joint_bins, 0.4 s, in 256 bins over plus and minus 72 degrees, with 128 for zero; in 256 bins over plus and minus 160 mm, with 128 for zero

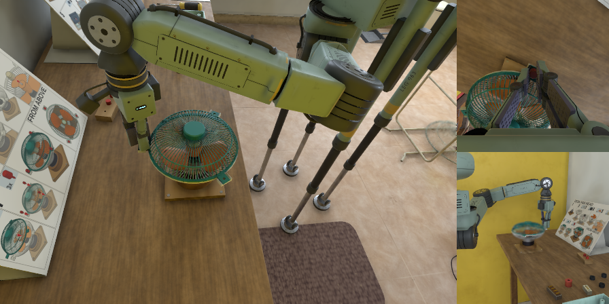R joints -51 106 78 88 -105 -102 138, 759 47 139, 0 0 -100, 3 -100 0, 11. Torso joints 579. Base. Camera 844 437 575, -40 -50 -77, -84 53 10

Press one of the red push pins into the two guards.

128 128 128 128 128 128 128 55 128 128 128 128
